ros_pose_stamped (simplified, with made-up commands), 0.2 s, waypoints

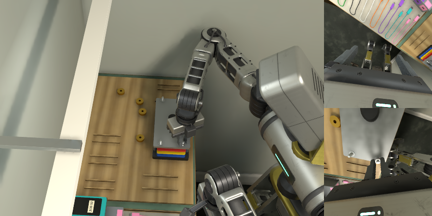R 275 -286 926, 0 0 -100, -99 -11 0, 15. L 347 75 1076, 0 0 -100, 0 -100 0, 110. Base. Camera 655 486 2103, -23 -60 -76, -95 31 4
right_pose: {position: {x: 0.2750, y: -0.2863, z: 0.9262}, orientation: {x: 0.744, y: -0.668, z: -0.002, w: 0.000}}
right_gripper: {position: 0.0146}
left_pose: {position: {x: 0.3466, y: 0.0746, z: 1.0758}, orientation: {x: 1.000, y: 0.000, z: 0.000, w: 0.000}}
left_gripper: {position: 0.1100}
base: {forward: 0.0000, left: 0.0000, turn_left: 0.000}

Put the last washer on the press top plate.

right_pose: {position: {x: 0.2749, y: -0.2861, z: 0.9174}, orientation: {x: 0.744, y: -0.668, z: -0.002, w: 0.000}}
right_gripper: {position: 0.0003}
